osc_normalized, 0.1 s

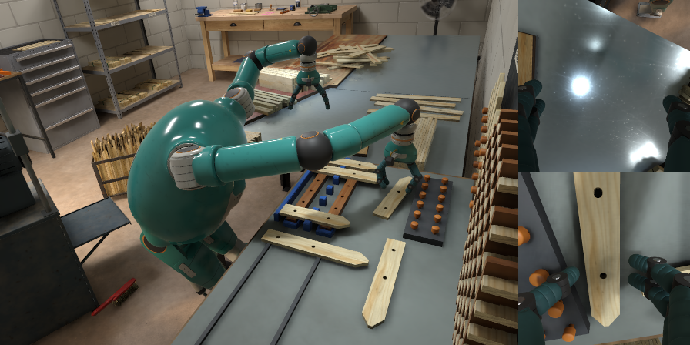R 641 -34 57, 0 0 -100, -90 43 1, 53, tips 0 -36 145, 12 35 147, -12 35 147. L 336 407 145, 0 0 -100, -100 -8 0, 126, tips 0 75 145, 12 -74 147, -12 -74 147. Base. Camera 498 -1038 691, -23 83 -50, 97 21 -9

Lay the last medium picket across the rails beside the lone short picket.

[0.000, 0.001, -0.025, 0.000, 0.000, 0.000, 0.15, 0.000, 0.000, 0.000, 0.000, 0.000, 0.000, 0.000, 0.000, 0.000, 0.000, 0.000, 0.000, 0.000, 0.000, 0.000, -1.00, 0.000, 0.000, 0.000, 0.000, 0.000, 0.000, 0.000, 0.000, 0.000, 0.000, 0.000, 0.000]
